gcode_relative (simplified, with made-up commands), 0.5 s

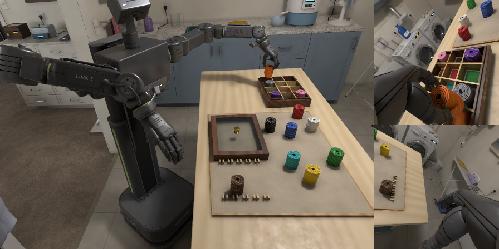R 502 -265 270, 0 0 -100, 100 0 0, 81, tips 13 -10 103, 18 89 104, 3 90 105, -11 90 102, -24 88 86. L 364 687 148, 0 0 -100, -100 -3 0, 44, tips 13 -10 104, 20 -67 105, 5 -67 105, -8 -35 47, -18 -35 43. Base. Camera 903 -594 723, -56 58 -59, 75 66 -7

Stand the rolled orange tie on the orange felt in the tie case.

T2 G91 G1 X-5.5 Y8.0 Z-10.9 A0.0 B0.0 C0.0 S29.4
